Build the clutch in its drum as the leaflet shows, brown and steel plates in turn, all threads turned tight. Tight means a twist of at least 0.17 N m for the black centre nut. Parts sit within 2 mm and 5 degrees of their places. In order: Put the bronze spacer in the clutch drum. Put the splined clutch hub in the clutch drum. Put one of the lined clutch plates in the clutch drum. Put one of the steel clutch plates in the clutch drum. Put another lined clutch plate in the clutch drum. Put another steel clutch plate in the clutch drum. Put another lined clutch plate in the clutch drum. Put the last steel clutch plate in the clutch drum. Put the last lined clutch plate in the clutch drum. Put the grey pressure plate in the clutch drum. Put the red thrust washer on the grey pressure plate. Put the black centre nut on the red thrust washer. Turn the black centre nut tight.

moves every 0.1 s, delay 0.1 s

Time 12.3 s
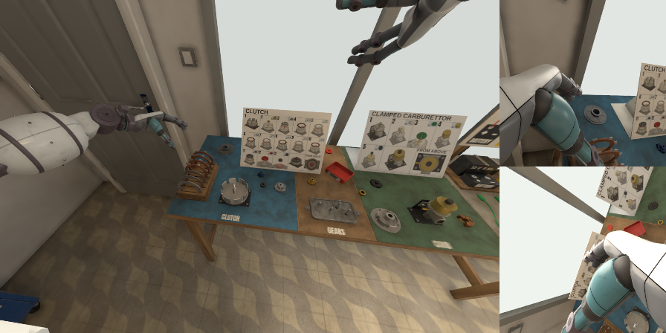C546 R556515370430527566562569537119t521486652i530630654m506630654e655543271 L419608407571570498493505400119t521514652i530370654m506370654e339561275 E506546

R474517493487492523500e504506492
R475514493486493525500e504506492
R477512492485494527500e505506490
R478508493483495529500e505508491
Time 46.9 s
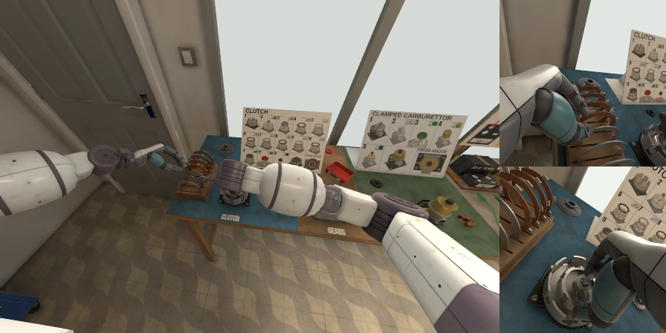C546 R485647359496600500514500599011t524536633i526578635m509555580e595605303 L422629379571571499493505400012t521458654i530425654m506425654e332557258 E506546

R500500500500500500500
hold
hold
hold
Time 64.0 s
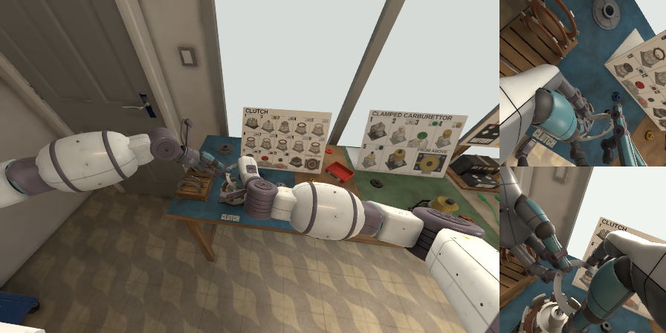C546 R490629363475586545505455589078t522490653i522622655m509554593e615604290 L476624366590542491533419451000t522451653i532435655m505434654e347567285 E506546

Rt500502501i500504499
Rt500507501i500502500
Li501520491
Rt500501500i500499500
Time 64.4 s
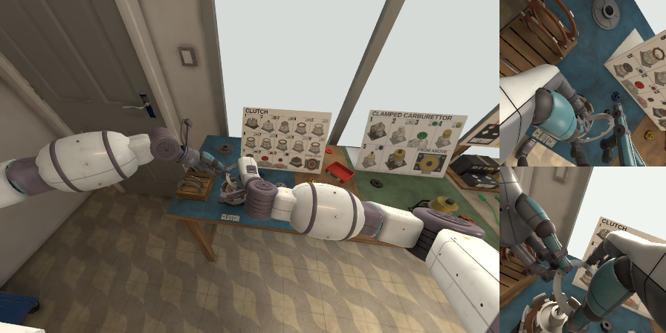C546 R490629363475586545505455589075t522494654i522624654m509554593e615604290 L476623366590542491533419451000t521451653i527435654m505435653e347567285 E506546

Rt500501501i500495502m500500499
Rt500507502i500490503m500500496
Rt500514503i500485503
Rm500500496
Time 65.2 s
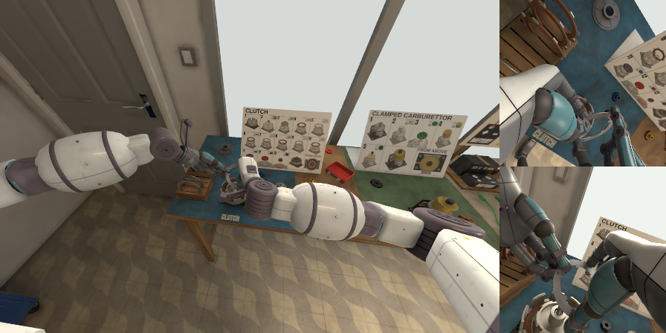C546 R490629363475586545505455589069t520496654i521617656m509555585e616604290 L475624366590542491533419451000t521451653i526435654m505435653e346567285 E506546

hold
Rt501511502m500500496
hold
hold
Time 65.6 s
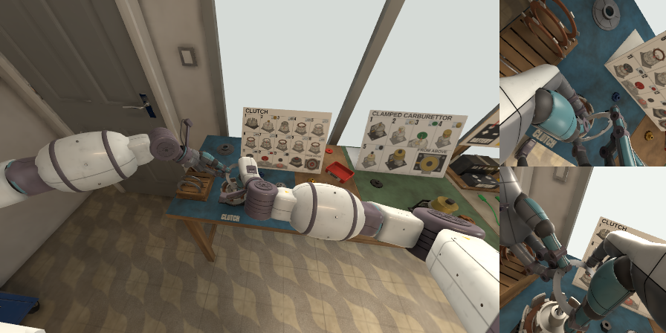C546 R490629363475586545505455589069t520496654i521617656m509555580e616604290 L475623366590542491533419451000t521451652i526435654m505435653e346567285 E506546

R499500501498500500500m500501499
R499501502496499500500 Lt505470486
hold
hold
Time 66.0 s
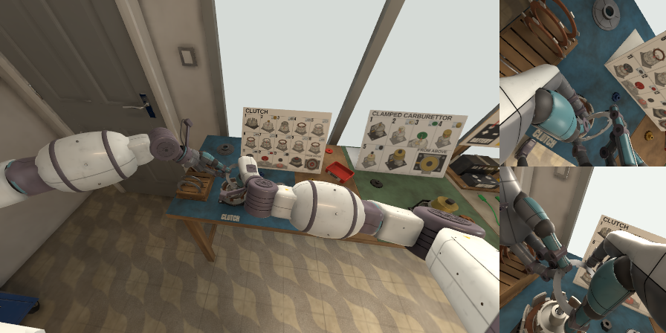C546 R490629363475587542505457590069t520496654i521617656m509556579e615604291 L475623366590542491533419451000t521451652i526434654m505435653e346567285 E506546

R499500500499500500500
hold
hold
L501500499t504470487i503522490
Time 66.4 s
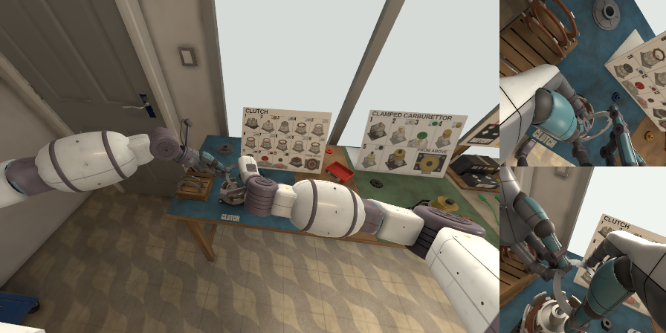C546 R490629363475587542505458591069t520496654i521617656m509556579e615603291 L475623366590542491533419451000t521450652i527434655m505435653e346567285 E506546

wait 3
L501500499500500499500
hold
R499502502497499499500
R499502502495499499500
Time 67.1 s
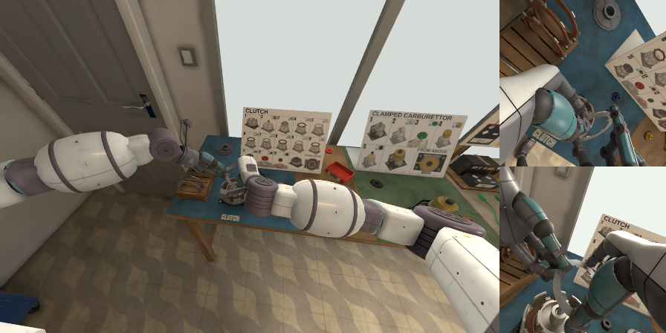C546 R490629363475588541505458591069t520496654i521617656m509556579e615603291 L475623366591542492533419452000t522450653i527434655m505435653e346567285 E506546

R499501502 Lt502470487m501507497
hold
hold
Rt503511502
hold
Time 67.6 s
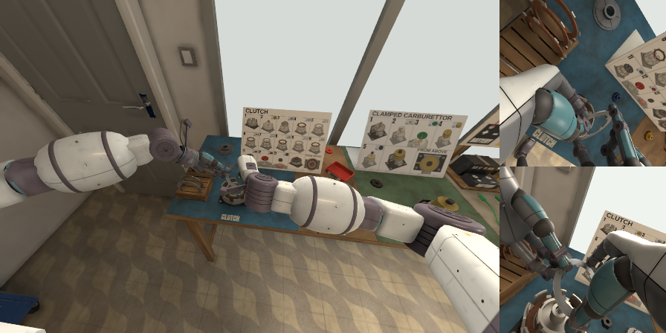C546 R490630363475589538504462592069t519497654i521616656m509556579e615602292 L475624366591542492533419452000t522450653i527434655m505435653e346567285 E506546

L502500500
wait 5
R499502501
R498504502498499500500 Lt501470486i501524489m501506497
R498505502
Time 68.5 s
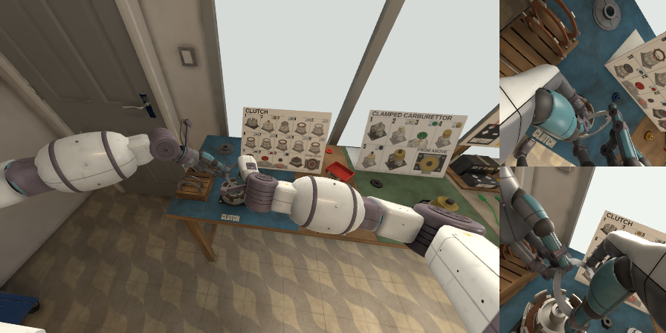C546 R490630363475589538503462592068t520497655i521616656m509556579e615602292 L475624366591542492533419452000t522450653i528434655m505435653e346567285 E506546

hold
hold
hold
R499501500
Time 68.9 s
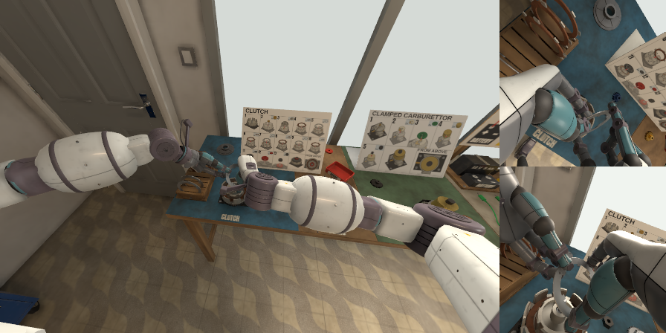C546 R489631364475590536503463593067t520498655i520616656m509556579e615602292 L475624366590542492533419452000t522451653i530434655m506435654e346567285 E506546

hold
Ri501492501
Rt500504500 Li498522490
hold
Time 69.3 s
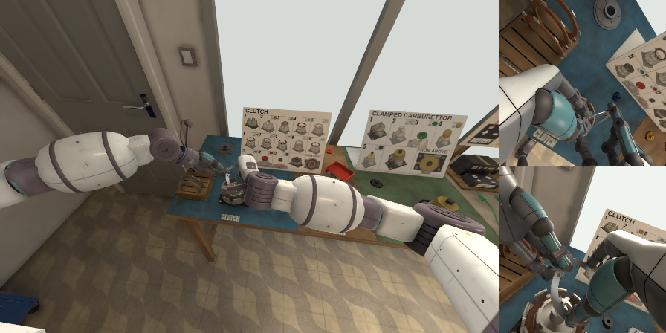C546 R490631364475590536503463593058t521505656i521612657m509556579e615602292 L475624365590542491533419452000t522451653i531434655m506434654e346567285 E506546

hold
R500500500500500500500t501502500
Ri502495501
Rt501502500
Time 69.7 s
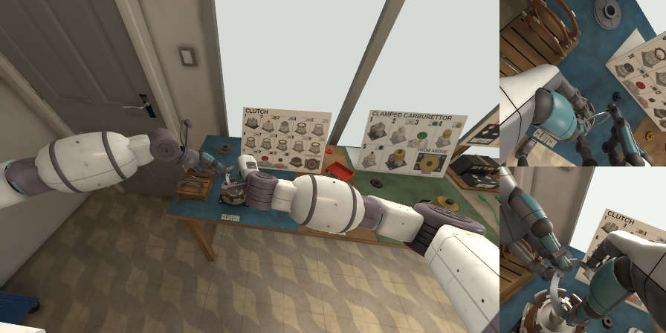C546 R490630364475590536504463593056t521507656i521611657m509556579e615602292 L475624365590542491533419452000t522451653i531435655m506434654e346567285 E506546

Rt501502500i501495500
hold
Rt501500500i501498500m500500501
Rt500492500i500506500m500499506
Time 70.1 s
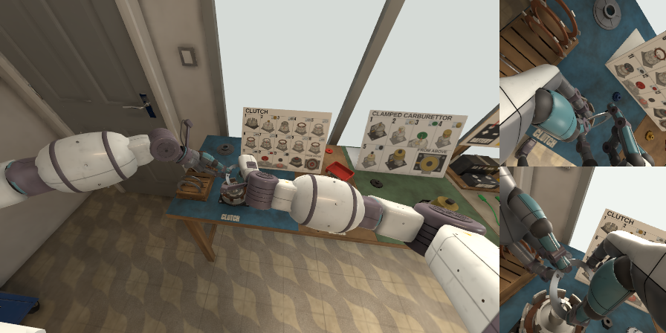C546 R490630364475590536504463593054t521508656i521609657m509556579e615602292 L475624365590542491533419452000t521451653i531435655m506434654e346567285 E506546

Rt500485498i500514498m500498510
Rt500484497i500514497m500500508
Rt501488497i501510497m500501508
Rt501492498i500507498m500500505
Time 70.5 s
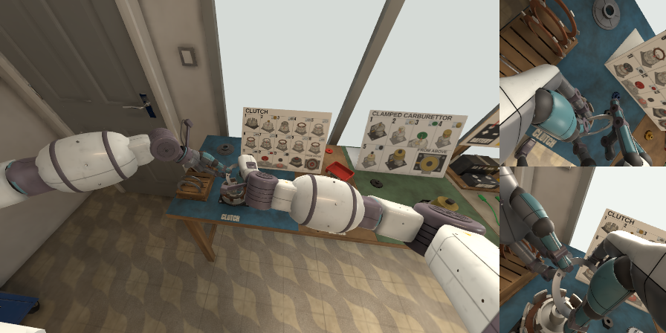C546 R490631364475590536503463593076t521492653i521624655m509554588e615602292 L476624365590542491533419451000t521451653i531436655m506433654e346567285 E506546

R501496497t500498499i500505498
R503487493t500501500 Lt503469486m501509496
R504481492i500501500
R504482493
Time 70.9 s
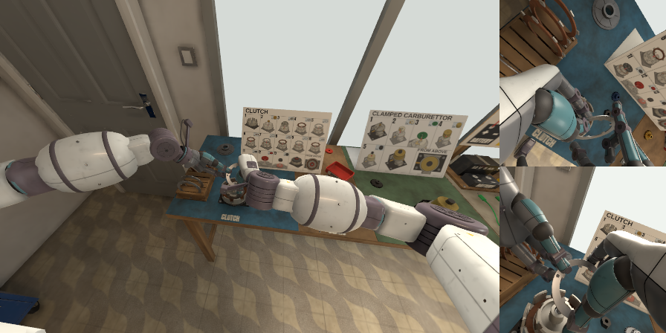C546 R490627362475590536503463593081t521488652i522625654m509554593e616602292 L476624365591541491532419451000t521451653i531436654m506433655e346567285 E506546

R503488495i500502499e504493502
Ri500499500
hold
hold
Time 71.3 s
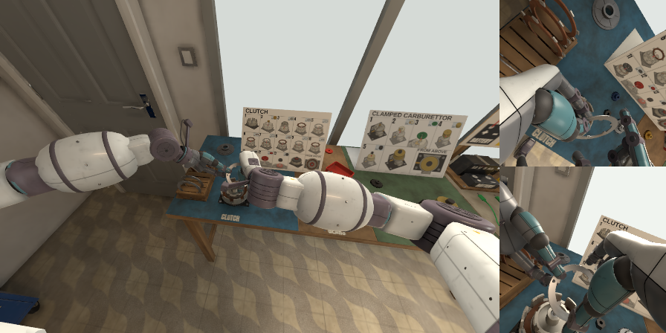C546 R491623361475590536503463593080t521489653i522626654m509554593e617599292 L476624366591541491532419451000t521451653i531436654m507432655e346567285 E506546

Lt504470486
R499502500502500501500
R498507501505501501500
R497512502508502502500
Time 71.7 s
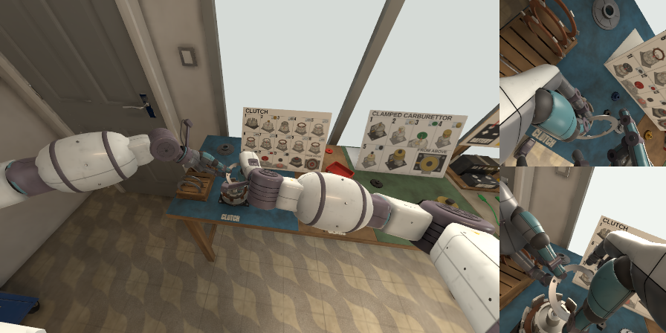C546 R491624361475589538504462592080t521490653i522626654m509554593e617600292 L476624366591541491532419451000t521451653i531436655m507432655e346567285 E506546

R495514503510502503500
R496513503509501503500
R497510502507501502500e498510493
R498506501505501501500
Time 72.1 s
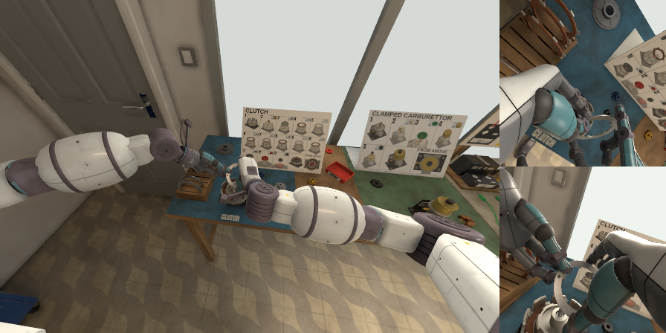C546 R489629363473583549507451587080t521489653i522626654m509554593e616607288 L476624366591541491532419451000t521450653i531436655m507432655e346567285 E506546

hold
R500501500 Lt505470486i497521490m500510495
hold
Rt500504501i500494501
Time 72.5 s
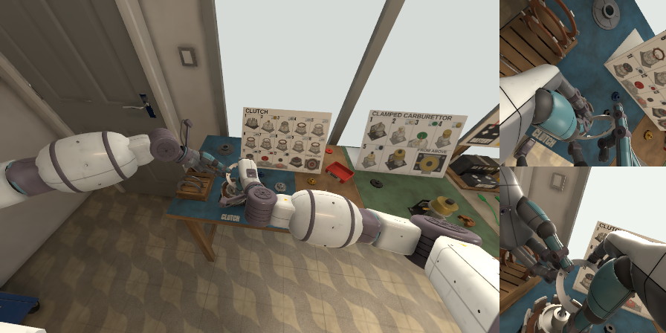C546 R489630363473581552508448585080t521489652i522626654m509554593e615608287 L476624366591541491532419451000t522450653i531436655m507433655e346567285 E506546

Rt500508501i500491501
hold
Ri500499500
Ri500497501
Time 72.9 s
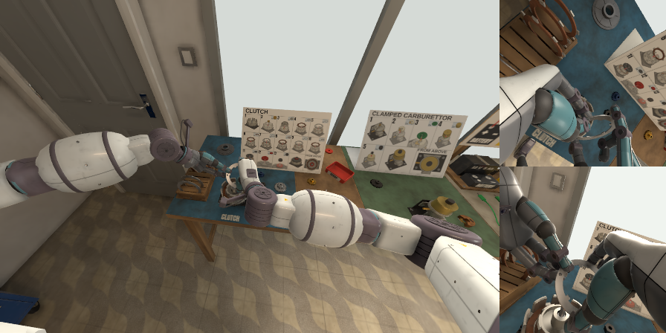C546 R489630363473581552508448585070t521496653i522619654m509554593e615608287 L476624366591541491532419451000t522450653i531435655m507433654e346567285 E506546

Rt500507502i500490502m500500497
Rt501512502i501484502m500499496
Rt501514502m500500496
Rm500500496
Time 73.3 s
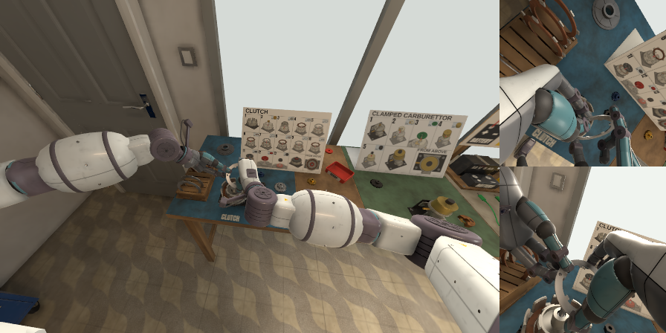C546 R489630363473581552508448585068t521496654i522616655m509554590e615608287 L476624366591541491532419451000t522450653i531435655m507433654e346567285 E506546

Rt500514502i500488501m500500496
Rm500500496
Rm500500496
hold
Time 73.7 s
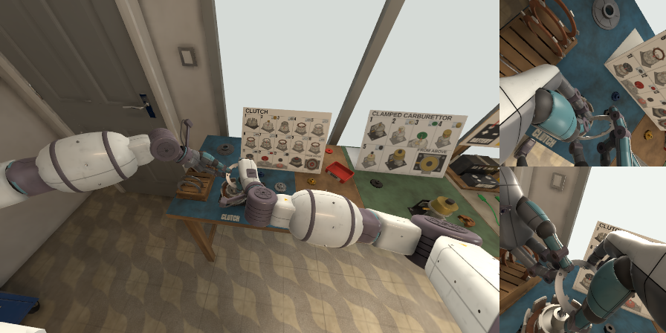C546 R489630363473581552508449585067t521496654i522615655m509554584e615608287 L476624366591541491532419451000t522451653i531435655m507433654e346567285 E506546

Rm500500496 Lt504477491i498516493m500507497
Lt501492497i499506498m500503499
Lt500501500i500499500m500499500
Rt501514502m500502498
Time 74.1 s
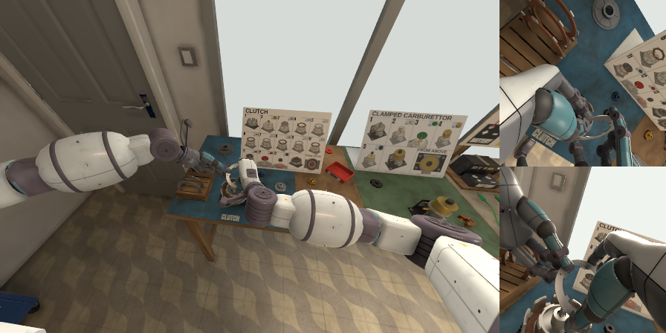C546 R489630363473581551508449585068t521496654i522615655m509554580e615608287 L476624366591541491532419451000t521452653i531435655m506432655e346567285 E506546

Li500499500m500499500
Lt500500499i500499500m500499500
Lt500502500i500497500m500497500
Lt500507500i500489500m500493499
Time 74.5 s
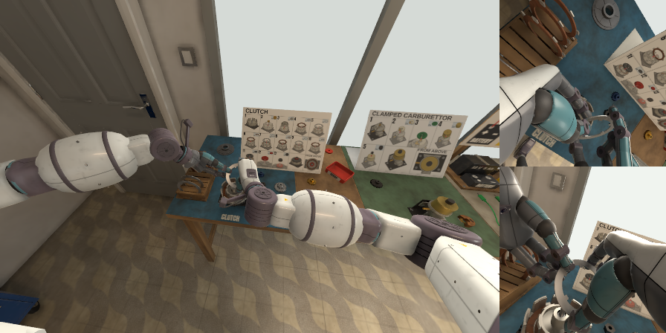C546 R489630363473581552508449585068t521497654i522615655m509556579e615608287 L476624366591541491532419451001t521453653i531433655m506430655e346567285 E506546

Lt500509500i500491499m500491499
Rt500506500i500494500 Lt500506500i499494500m500495500
Rt499486497i499509498m500499503 Lt500502501i499499500m499499501
Rt499488497i499507498m500498514
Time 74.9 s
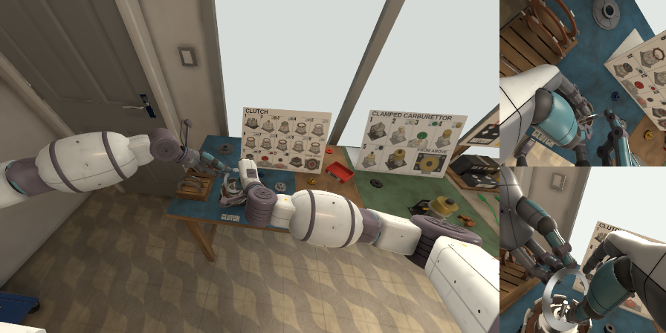C546 R489630363473581552508448585047t522511656i522602656m509556579e615608287 L476624366591541491532419451018t521461653i530423655m506422654e346567285 E506546

Rt500493498i500502499 Lt500499500
Rt500502500i500496500 Lm500501500
Rt500506500i500494499
R500499499499500500500t500501500i500507500
